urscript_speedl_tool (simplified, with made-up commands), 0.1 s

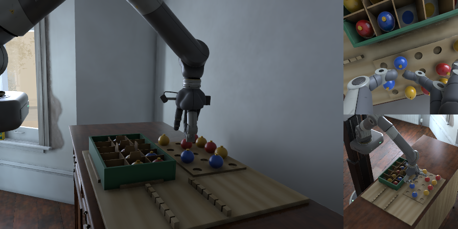R 67 226 830, 0 100 0, -7 0 100, 13, tips 0 -19 158, 30 125 157, 0 17 160, -30 124 157. Base. Camera 1277, 1 17 99, 100 -5 0

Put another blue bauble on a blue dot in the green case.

speedl(in_tool([0.001, 0.001, 0.025, 0.00, 0.00, 0.00]), a=5)
rq_move(233)
set_thumb([0.000, 0.000, 0.000])
set_index([0.000, 0.000, 0.000])
set_middle([0.000, 0.000, 0.000])
set_ring([0.000, 0.000, 0.000])
set_base([0.000, 0.000, 0.00])
